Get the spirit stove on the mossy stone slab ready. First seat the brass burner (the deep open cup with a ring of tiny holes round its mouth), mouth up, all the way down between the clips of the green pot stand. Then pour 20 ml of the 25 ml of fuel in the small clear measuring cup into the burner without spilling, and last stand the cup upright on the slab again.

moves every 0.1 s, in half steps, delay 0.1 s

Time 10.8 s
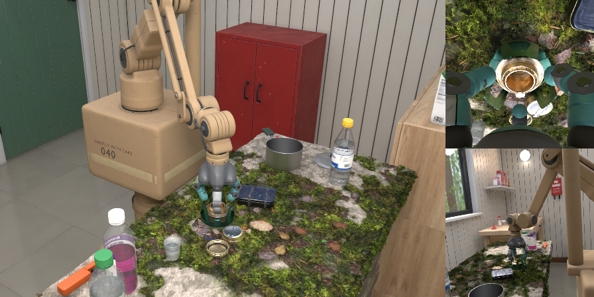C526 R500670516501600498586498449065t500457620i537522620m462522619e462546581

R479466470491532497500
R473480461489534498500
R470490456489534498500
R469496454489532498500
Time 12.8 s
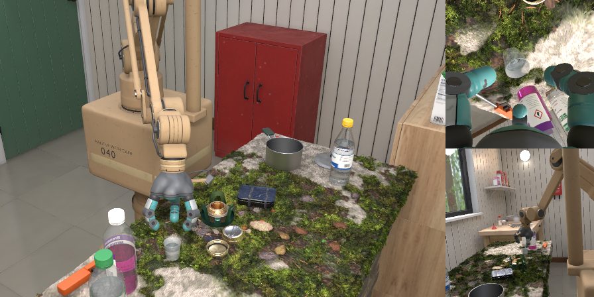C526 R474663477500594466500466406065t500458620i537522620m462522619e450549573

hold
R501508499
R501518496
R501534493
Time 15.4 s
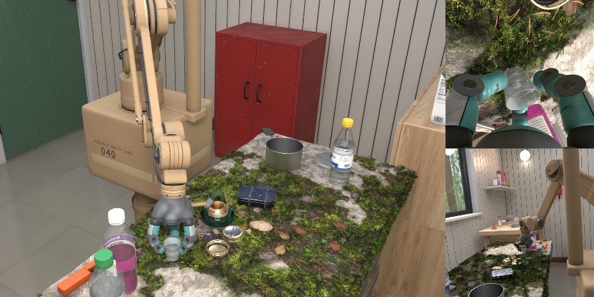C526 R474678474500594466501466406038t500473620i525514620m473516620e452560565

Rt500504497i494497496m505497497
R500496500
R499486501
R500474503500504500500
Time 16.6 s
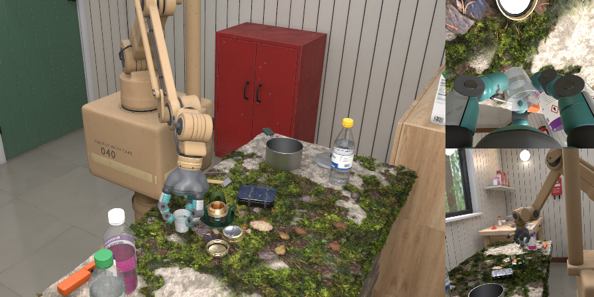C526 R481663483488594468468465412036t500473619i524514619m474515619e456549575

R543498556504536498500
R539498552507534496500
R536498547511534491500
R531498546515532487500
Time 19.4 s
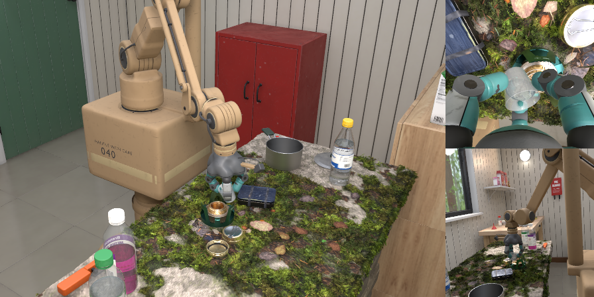C526 R507667520507600504415508448036t500473619i524514619m474515619e464545583

R496506493531500455500
R501496499529500454500
R503490503527500454500
R504490504525500455500
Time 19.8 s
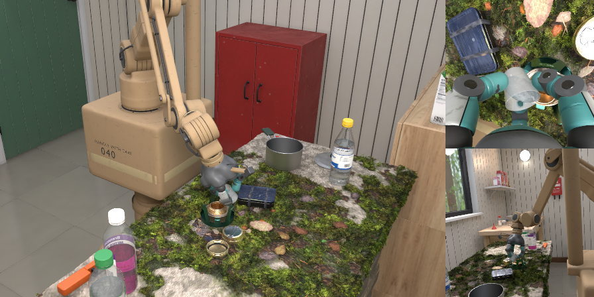C526 R507668520536590523423543453036t500473619i524514619m474515619e458550575

R503492500524500462500
R499494499520500470500
R494496497515500475500
R494498497512500481500
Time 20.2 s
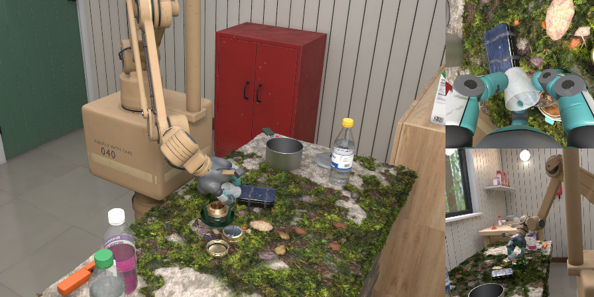C526 R508666520558572537438569463036t500473619i524514619m474515619e453557568

R493498496509500484500
R493498496507500487500
R493498496505500491500
R493498496
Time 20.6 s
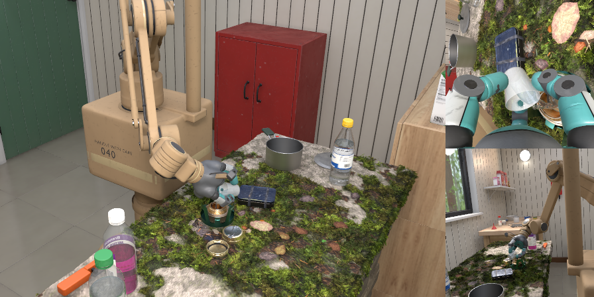C526 R506666519567561542448579468036t500473619i524514619m474515619e450562563

R494500497501500499500
R494500497
hold
R499498499
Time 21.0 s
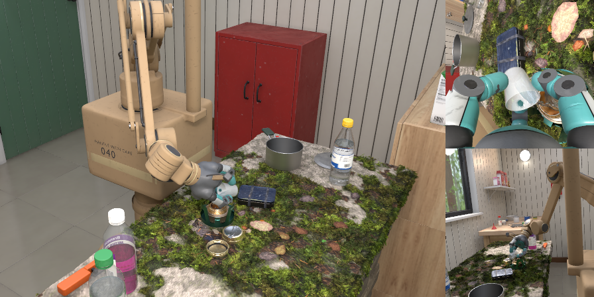C526 R505666518568560543449580469036t500473619i524514619m474515619e450562563

hold
hold
R501500501492500512500
R503502503485500525500
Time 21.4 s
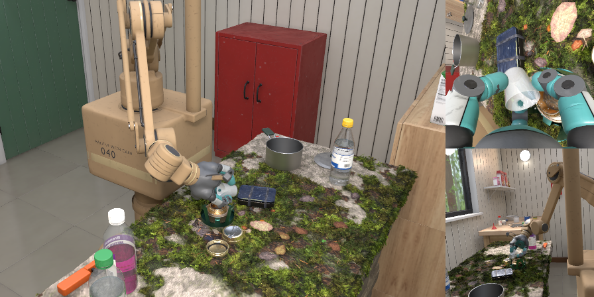C526 R505666518568560543449580469036t500473619i524514619m474515619e450562563

R506502505483500530500
R504504504481500532500
R503504503480500530500
R503504503480500530500
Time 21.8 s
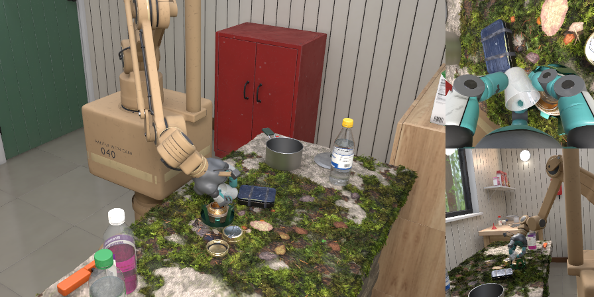C526 R505667519554577535434564460036t500473619i524514619m474515619e453555569

R504504504480500533500
R504506504480500533500
R503504503479500532500
R500496500480500530500
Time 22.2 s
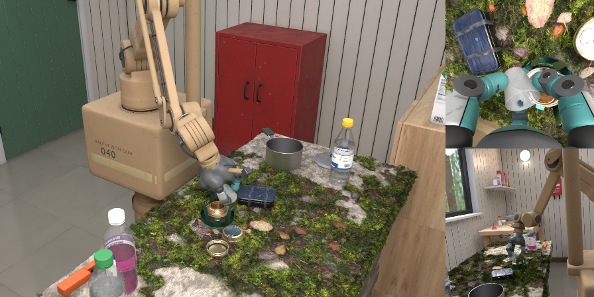C526 R506668519531593520421537452036t500473619i524514619m474515619e459549576

R492470488483502528500
R482448472487500523500
R473458461487492523500
R473482456484484523500
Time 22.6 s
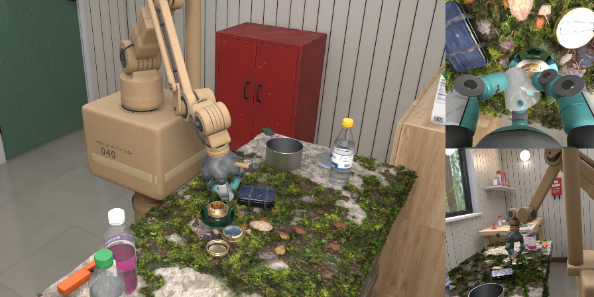C526 R504662516514599510416517449036t500473619i524514619m474515619e460545581

R477498457481480523500
R477500463481476523500
R478498465482476522500
R476500464481476521500
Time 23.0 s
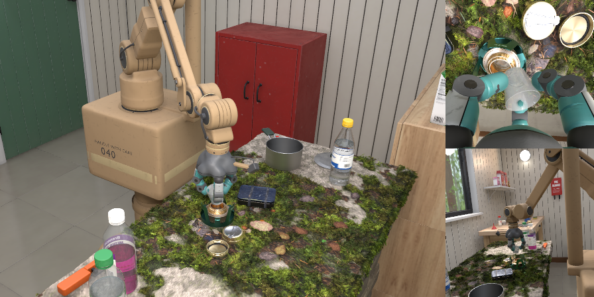C526 R499660507496600498423495436036t500473619i524514619m474515619e461545581

R475502463479474519500
R473500461481472518500
R469500457482470513500
R461502450485468510500
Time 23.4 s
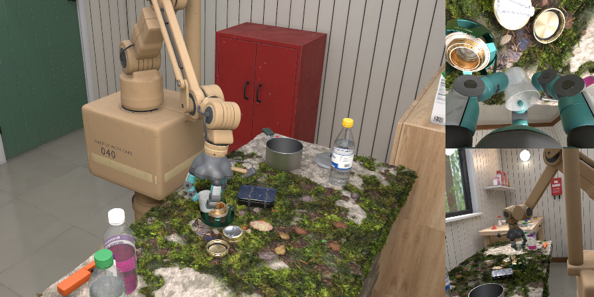C526 R492660497483596480441474424036t500473619i524514619m474515619e461546580

R456502445492466506500
R454502441496464502500
R454506438500464500500
R454512441500462500500
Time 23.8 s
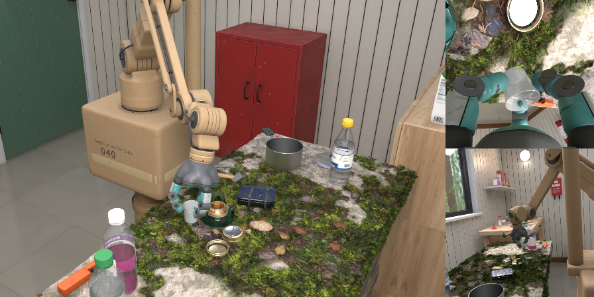C526 R484661486485595471461468414036t500473619i524514619m474515619e458548577

R460528449499462499500
R469544460499464499500
R481554477500468500500
R491554492500472500500
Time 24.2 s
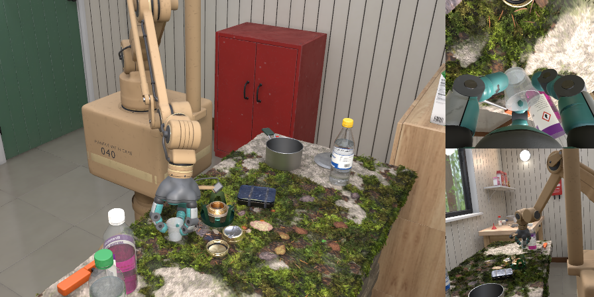C526 R476667475494595468486468406036t500473619i524514619m474515619e452553570

R497544500500482500500
R500530500500492500500
R500520500
R500512500
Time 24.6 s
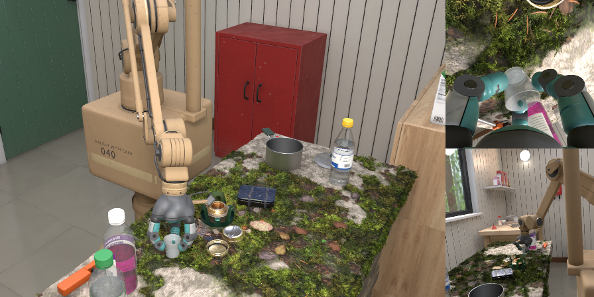C526 R474677474499595468500468405036t500473619i524514619m474515619e452560565

R499506501
hold
hold
hold
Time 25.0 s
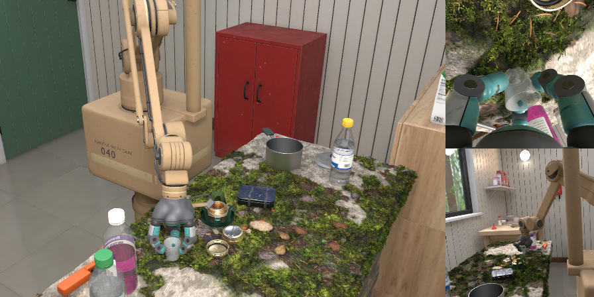C526 R474679474499595468500468405036t500473619i524514619m474515619e452561565

Rt500502499i497498499m502499499
Rt500499500i499500500m501500500
Ri501500500m499500500
Rt500499500
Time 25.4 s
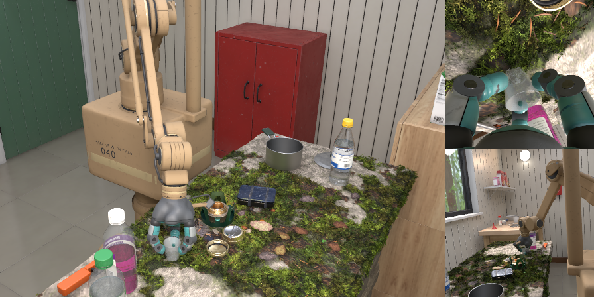C526 R474679474499595468500468405037t500473619i524514620m473516619e452561565

Rt500499500i501501500m499501500
Rt500498500
Rt500494500i505503500m495503500
Rt500490500i508505500m492504500
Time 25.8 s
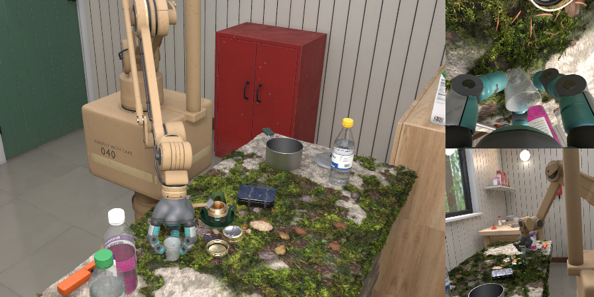C526 R474679474499595468500468405039t500471619i525515620m472516619e452561565

Rt500488500i510506500m490506500
Rt500488500i511506500m489506500
Rt500489500i510506500m490506500
Rm494504500
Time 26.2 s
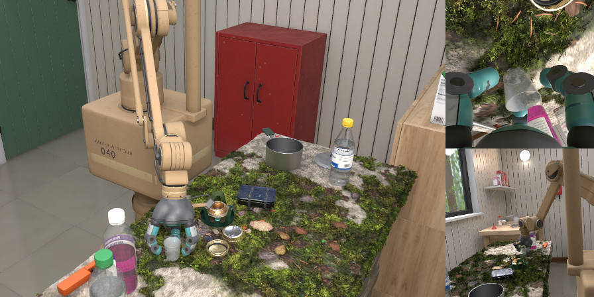C526 R474679474499595468500468405064t500458619i536521620m462522619e452561565

Rm497502500
Rm500500501
R501494501m501500500
R500484503
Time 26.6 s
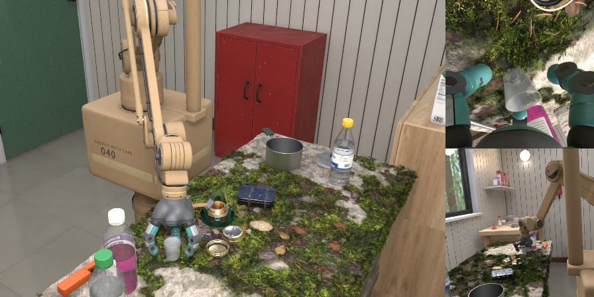C526 R474679474499595468500468405075t500452619i541524620m458525619e452561565

R500466506
R500444508
R499432513
R499428513
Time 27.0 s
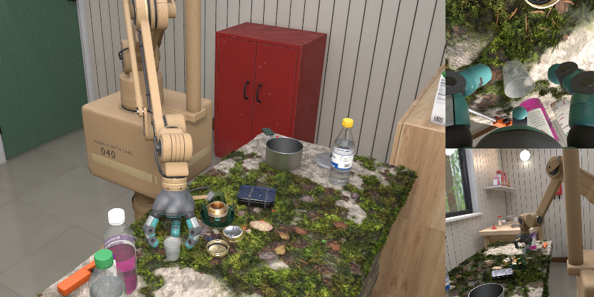C526 R475670475499595468500468405075t500452619i541524620m458524619e451553570

R500438511
R502458507
R500478503
hold
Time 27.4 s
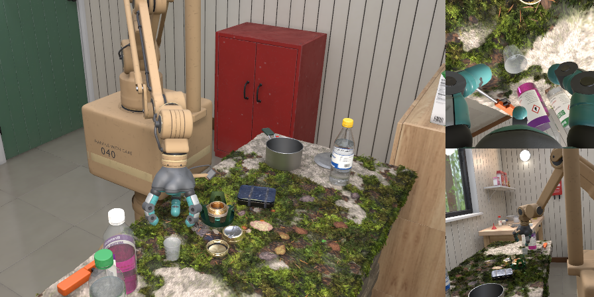C526 R475659477499595468500468405075t500452619i541524620m458524619e450547574

hold
hold
hold
hold
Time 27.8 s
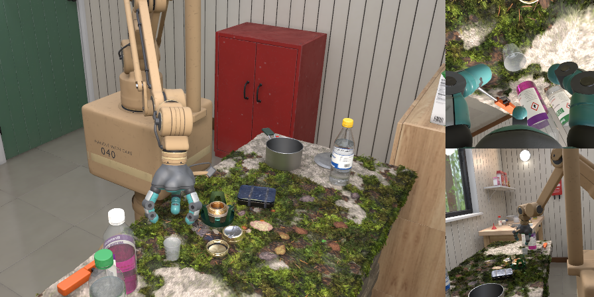C526 R475658477499595468500468405075t500452619i541524620m458524619e450547575

hold
hold
hold
hold
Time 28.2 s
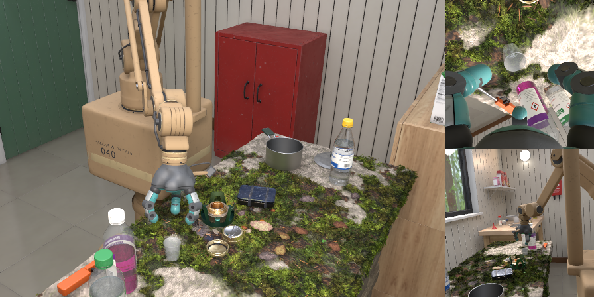C526 R475658477499595468500468405075t500452619i541524620m458524619e450547575

hold
hold
hold
hold
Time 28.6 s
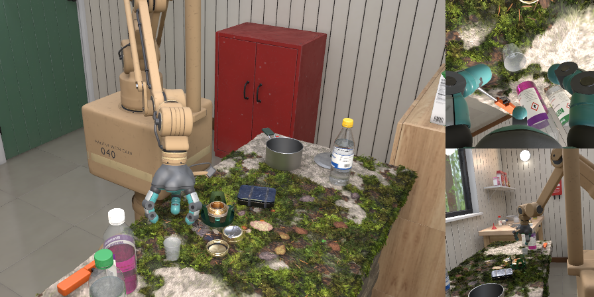C526 R475658477499595468500468405075t500452619i541524620m458524619e450547575

hold
hold
hold
hold
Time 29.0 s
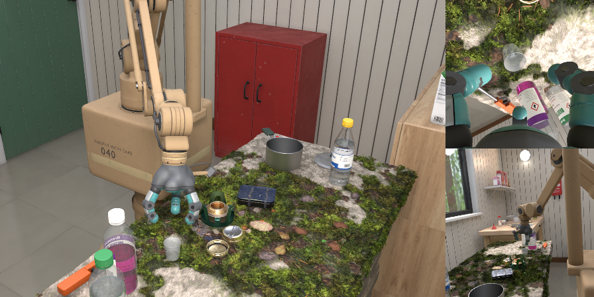C526 R475658477499595468500468405075t500452619i541524620m458524619e450547575

done
